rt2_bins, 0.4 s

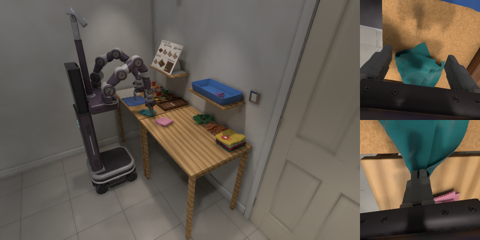R 411 -229 59, 6 0 -100, 98 17 6, 2. L 396 -11 124, -1 1 -100, 100 3 -1, 94. Base. Camera -290 -1768 951, 48 72 -50, 84 -54 2

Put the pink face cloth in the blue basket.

0 128 128 128 128 128 142 251 131 124 122 126 128 128 36 128 128 128
